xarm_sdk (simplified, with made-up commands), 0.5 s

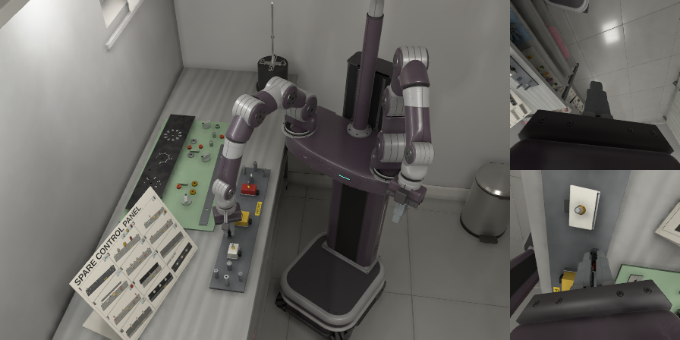R 476 -193 868, -1 0 -100, 77 -64 0, 11. L 289 331 1143, 21 0 -98, 0 100 0, 0. Base. Camera 1307 664 2309, -55 -47 -69, -63 78 -3
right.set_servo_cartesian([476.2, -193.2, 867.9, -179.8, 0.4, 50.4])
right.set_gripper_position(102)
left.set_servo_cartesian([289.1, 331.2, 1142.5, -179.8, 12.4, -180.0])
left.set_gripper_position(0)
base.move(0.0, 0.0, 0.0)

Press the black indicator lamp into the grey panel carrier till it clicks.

right.set_servo_cartesian([476.1, -193.1, 862.9, -179.9, 0.3, 50.4])
right.set_gripper_position(0)
left.set_servo_cartesian([288.1, 331.3, 1142.8, -179.8, 12.5, -180.0])
